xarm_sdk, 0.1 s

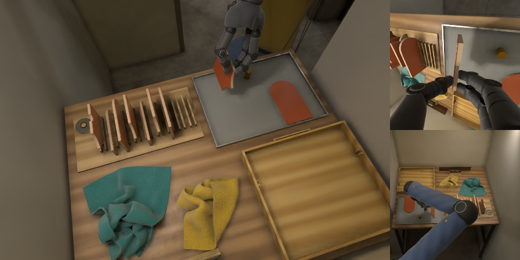R 726 92 138, 50 6 -87, -69 63 -36, 3, tips 0 -13 176, 15 13 178, -15 11 178. Base. Camera 1184 266 711, -36 -25 -90, -52 85 -3
arm.set_servo_cartesian([725.6, 92.3, 137.8, -157.6, 20.6, -124.1])
arm.set_gripper_position(17)
arm.move_thumb(0.0, -13.4, 175.8)
arm.move_index(15.2, 12.8, 177.9)
arm.move_middle(-15.2, 11.4, 177.9)
base.move(0.0, 0.0, 0.0)

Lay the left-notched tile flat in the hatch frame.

arm.set_servo_cartesian([706.1, 101.2, 119.6, -156.0, 20.4, -123.6])
arm.set_gripper_position(0)
arm.move_thumb(0.0, 7.7, 165.6)
arm.move_index(15.2, -5.3, 169.8)
arm.move_middle(-15.2, -5.5, 170.0)
base.move(0.0, 0.1, 0.0)
